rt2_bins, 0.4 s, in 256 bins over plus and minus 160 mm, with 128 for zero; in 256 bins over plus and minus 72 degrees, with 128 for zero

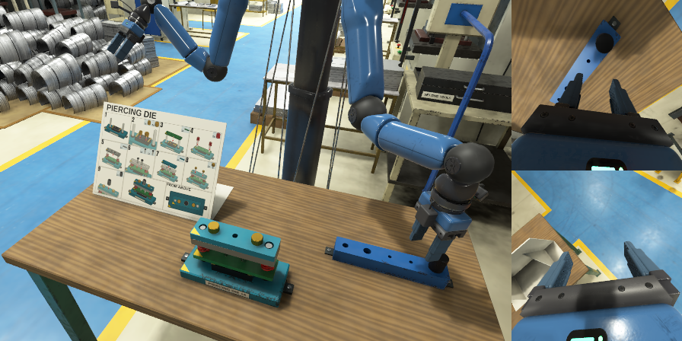R 403 -529 354, 70 -16 -69, -22 -97 0, 94. L 351 609 129, 1 -1 -100, 65 76 0, 50. Base. Camera 960 607 650, -63 -52 -57, -65 76 3

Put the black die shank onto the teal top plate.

0 128 128 128 128 128 128 0 99 160 124 128 128 156 120 128 128 128
